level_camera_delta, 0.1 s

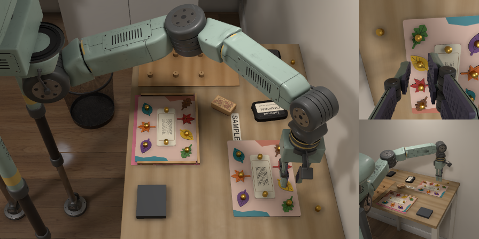R 263 942 568, 2 100 0, -100 2 5, 24. Base. Camera 1016, 0 79 61, 100 0 0

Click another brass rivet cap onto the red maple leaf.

R546506469499500498500 B500500500
